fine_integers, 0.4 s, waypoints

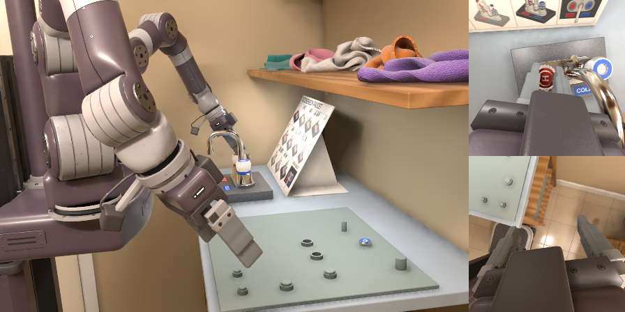R 274 -395 186, 50 23 -83, 43 -90 1, 94. L 403 500 128, 51 -15 -85, -30 -95 -1, 24. Base. Camera 230 -969 423, 10 97 -21, 99 -12 -6
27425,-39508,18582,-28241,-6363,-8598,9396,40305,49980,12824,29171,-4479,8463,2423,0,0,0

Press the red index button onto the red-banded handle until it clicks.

27581,-39304,18670,-28261,-6510,-8578,9396,40205,49846,11966,29148,-4422,8235,1188,-29,6,2
